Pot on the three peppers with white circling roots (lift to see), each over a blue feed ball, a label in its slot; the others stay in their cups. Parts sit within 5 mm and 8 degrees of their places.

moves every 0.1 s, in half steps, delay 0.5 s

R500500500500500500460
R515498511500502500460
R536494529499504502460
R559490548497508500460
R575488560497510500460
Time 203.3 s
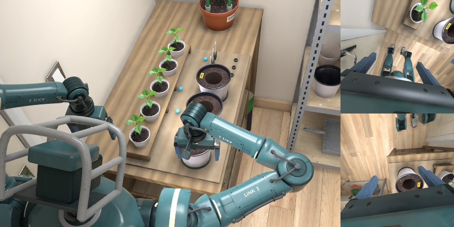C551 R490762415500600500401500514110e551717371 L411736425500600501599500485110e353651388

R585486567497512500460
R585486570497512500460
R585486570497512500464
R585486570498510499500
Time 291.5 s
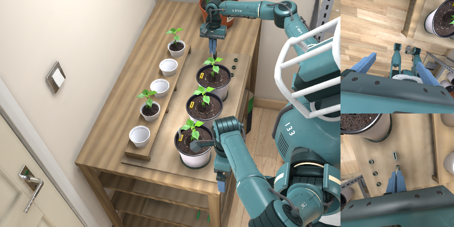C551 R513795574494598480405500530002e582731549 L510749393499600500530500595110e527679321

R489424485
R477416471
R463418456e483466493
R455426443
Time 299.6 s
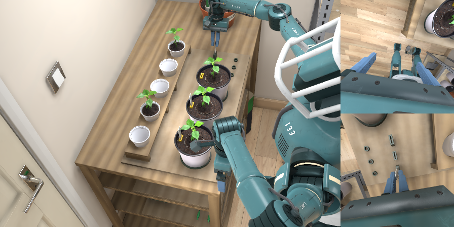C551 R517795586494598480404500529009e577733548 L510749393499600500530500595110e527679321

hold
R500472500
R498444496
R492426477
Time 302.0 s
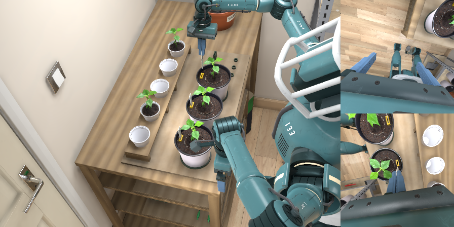C551 R500762537494598481404500530000e578719547 L510749393499600500530500595110e527679321

R492524477500498500500
R497524488
R499524494
R500524497
R500532500
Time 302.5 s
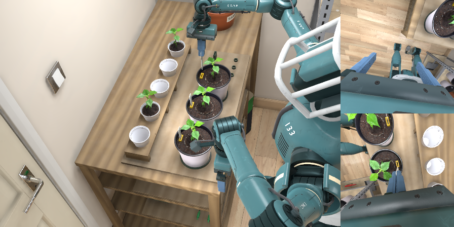C551 R499763535494598480404500530000e578719547 L510749393499600500530500595110e527679321

R500540500
R500544500
R500540500
R500524500
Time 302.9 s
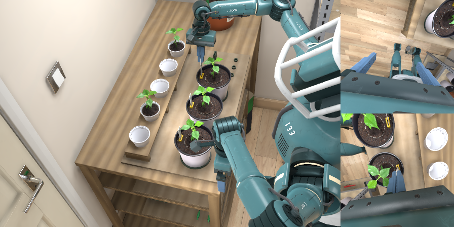C551 R498768532494598480404500529000e577721547 L510749393499600500530500595110e527679321

hold
hold
R500500500500500500510
R500500500500500500509
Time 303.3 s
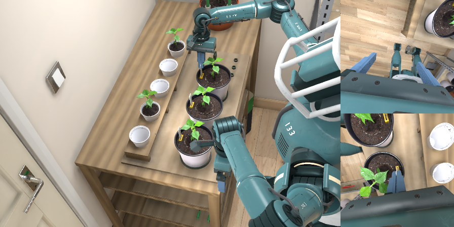C551 R498777532494598480404500529000e577724547 L510749393499600500530500595110e527679321

hold
hold
hold
hold
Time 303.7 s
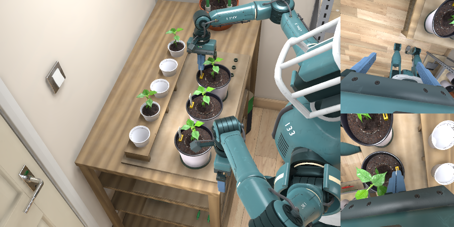C551 R498779532494598480404500529001e577725548 L510749393499600500530500595110e527679321

R499472504
R499442512
R504418522
R510412534500500500540e501468496
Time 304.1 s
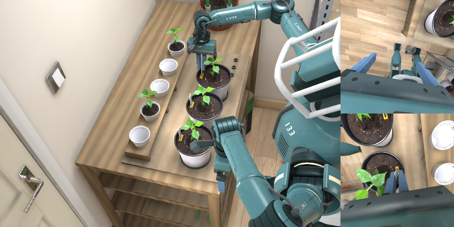C551 R498779532494598480404500529009e577725548 L510749393499600500530500595110e527679321

R523418554500500500540
R537432564500500500540
R562444560501500498540
R579452545501500498540
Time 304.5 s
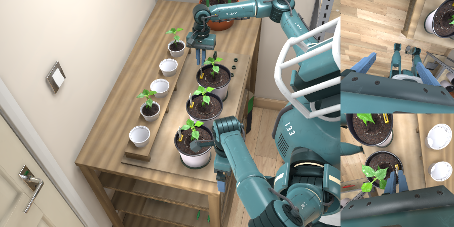C551 R498771534494598480404500529009e577723547 L510749393499600500530500595110e527679321

R573464529500500500540
R554474517500500500540
R529486508500500500540
R509496504500500497540
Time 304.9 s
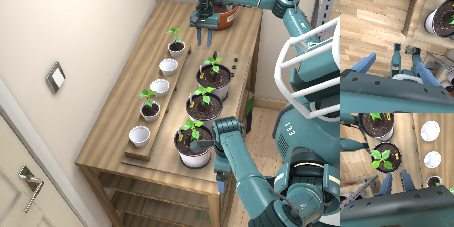C551 R504754545494598480404500529034e580718547 L510749393499600500530500595110e527678321

R502500501500500497536
hold
hold
hold
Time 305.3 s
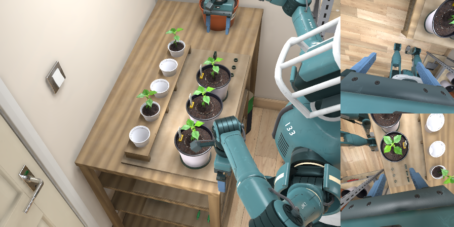C551 R518747551494598480404499529070e591719549 L510749393499600500530500595110e527678321

hold
hold
hold
hold
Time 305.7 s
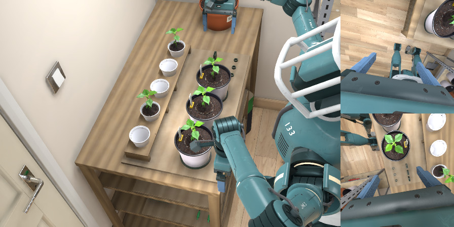C551 R518747551495598480404501529106e591719549 L510749393499600500530500595110e527678321

hold
hold
hold
hold
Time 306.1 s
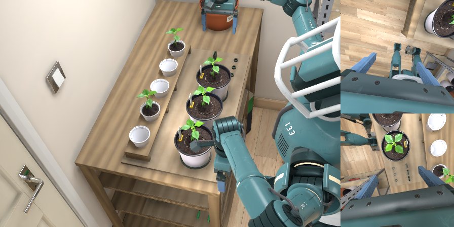C551 R518747551495598480404501529110e591719549 L510749393499600500530500595110e527678321

hold
hold
hold
hold
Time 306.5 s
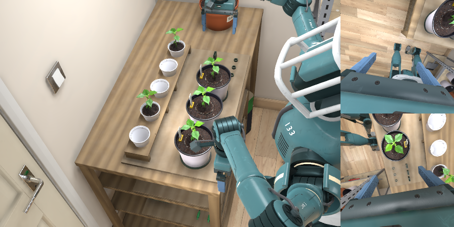C551 R518747551495598480404501529110e591719549 L510749393499600500530500595110e527678321

done
